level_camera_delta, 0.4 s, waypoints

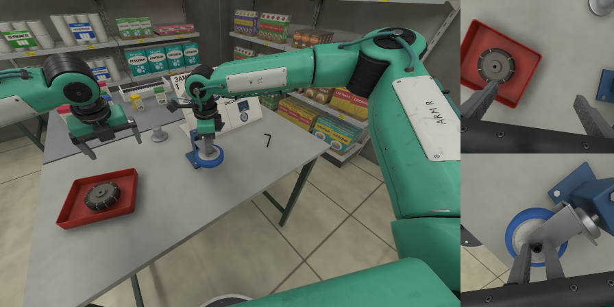R -71 378 434, -1 100 0, -11 0 99, 19. L -324 325 373, -14 97 21, 82 0 57, 110. Base. Camera 1375, 0 69 73, 100 0 0

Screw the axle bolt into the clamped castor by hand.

R498501498499450501500 L500500500500500500500 B500500500
